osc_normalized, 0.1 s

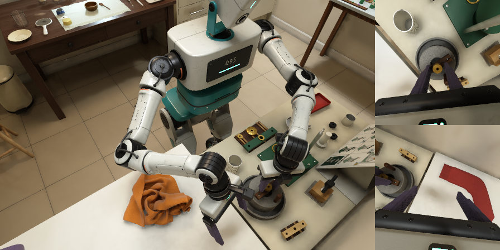R 567 -287 178, 36 14 -92, 32 -95 -2, 118. L 531 -76 113, 0 0 -100, 40 91 1, 40. Base. Camera 665 -513 923, -51 33 -79, 53 85 1

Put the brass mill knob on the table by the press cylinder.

[0.000, 0.000, 0.000, 0.000, 0.000, 0.000, -0.84, 0.000, 0.000, 0.000, 0.000, -0.001, -0.008, 1.00, 0.000, 0.000, 0.000]
